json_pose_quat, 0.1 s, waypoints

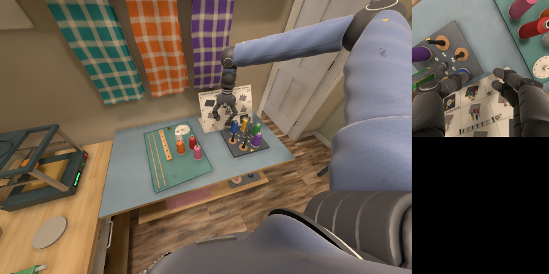R 756 -358 199, 0 0 -100, 54 84 0, 52, tips 0 -38 177, 15 36 179, -15 36 178. Base. Camera 133 -32 763, 65 -21 -73, -31 -95 0
{"arm": {"position": [0.756, -0.358, 0.199], "rotation": [0.000, 0.279, 0.960, -0.001], "gripper": 0.052, "thumb": [0.000, -0.038, 0.177], "index": [0.015, 0.036, 0.179], "middle": [-0.015, 0.036, 0.178]}, "base": [0.000, 0.000, 0.000]}

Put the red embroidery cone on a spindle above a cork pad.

{"arm": {"position": [0.752, -0.307, 0.192], "rotation": [-0.001, 0.270, 0.963, 0.000], "index": [0.015, 0.037, 0.178], "middle": [-0.015, 0.037, 0.178]}, "base": [0.000, 0.000, -0.001]}
